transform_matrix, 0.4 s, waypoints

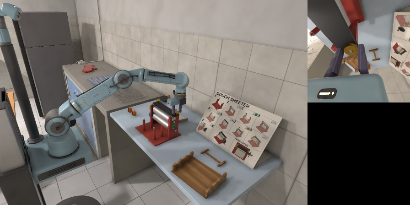R 702 -227 188, 0 -1 -100, 99 -15 0, 36. Base. Camera -29 -1004 752, 51 74 -44, 82 -57 1
matrix: 0.149 0.989 -0.002 0.702 0.989 -0.149 -0.013 -0.227 -0.013 0.000 -1.000 0.188; gripper: 0.036
base: 0.000 0.000 0.000

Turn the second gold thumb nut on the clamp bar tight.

matrix: -0.663 0.749 -0.003 0.698 0.749 0.663 -0.011 -0.214 -0.007 -0.009 -1.000 0.186
